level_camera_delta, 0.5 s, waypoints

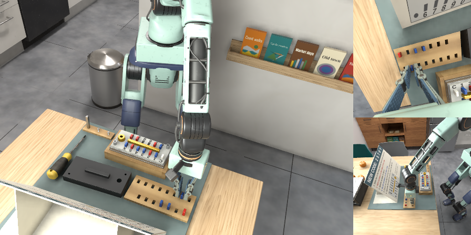R 93 817 556, 0 100 0, -94 0 34, 13. Base. Camera 864, 6 68 73, 100 -9 0

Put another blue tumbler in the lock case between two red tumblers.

R500500500500500500495
